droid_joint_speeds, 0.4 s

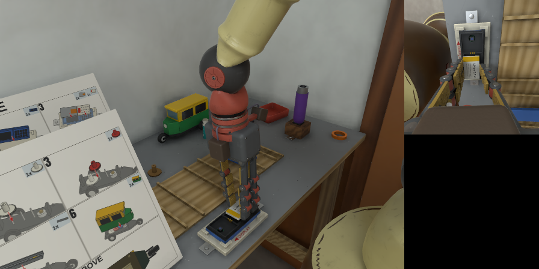R joints -25 2 9 139 -4 36 -73, 317 121 57, -8 -8 -99, 98 17 -9, 33. Torso joints 105. Camera -45 452 492, 72 -49 -49, -58 -82 -3

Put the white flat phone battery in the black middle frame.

[-0.01, 0.03, 0.03, 0.00, 0.00, -0.05, 0.01, 0.79, 0.000]
